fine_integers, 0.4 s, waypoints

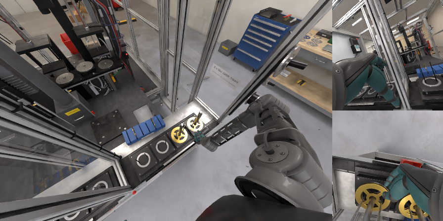R 264 -472 109, 76 -53 -38, -30 22 -93, 16, tips 15 32 124, 21 63 125, 3 63 125, -13 63 121. L 174 183 279, 65 -17 -74, -76 -20 -62, 96, tips 15 12 123, 21 -106 124, 4 -106 125, -13 -107 122. Base. Camera 210 -48 985, 38 -37 -85, -70 -72 0
26423,-47166,10941,-10301,19941,-13336,1601,1468,3182,12380,2067,6285,12518,332,6280,12492,-1270,6251,12138,17400,18287,27909,-20070,17460,-9211,9600,1502,1201,12308,2111,-10569,12422,396,-10623,12529,-1256,-10689,12155,0,0,0

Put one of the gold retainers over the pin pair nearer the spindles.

26279,-47027,11341,-10304,19929,-13344,1747,1464,2728,12381,2065,6596,12519,430,6588,12489,-1270,6662,12141,17364,18288,27924,-20033,17539,-9170,9600,1503,1196,12309,2111,-10564,12424,396,-10617,12530,-1256,-10691,12154,-19,-39,1
